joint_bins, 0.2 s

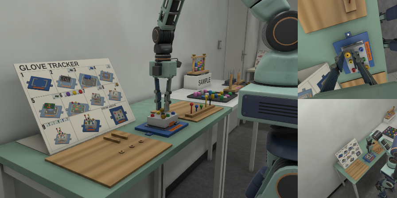R joints -16 35 -28 118 28 34 63, 447 -50 900, -1 0 -100, -100 7 1, 27. Torso joints 407. Base. Camera -53 812 1147, 54 -82 -22, -83 -55 1

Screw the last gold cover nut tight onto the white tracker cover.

146 124 149 128 107 121 60 50 128 128 128 128
